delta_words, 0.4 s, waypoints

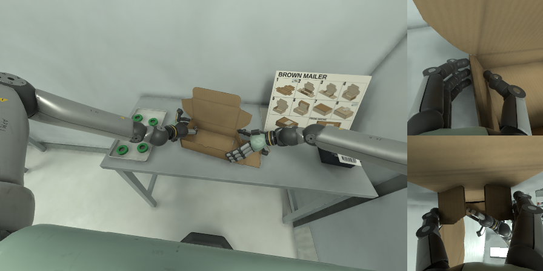R 136 577 416, -81 53 23, -28 0 -96, 126, tips 0 -77 143, 23 77 145, 0 79 145, -23 80 144. L -66 577 523, 44 55 71, 85 0 -53, 23, tips 0 25 144, 23 -20 144, 0 -16 148, -23 -14 146. Base. Camera 620, 0 78 62, 100 0 0

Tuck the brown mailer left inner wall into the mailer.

R right 0 tipaway 0t500502501i500500500m500500499r500495502 L right 0 close 19t500494500i500502500m500507500r500500500 B500500500
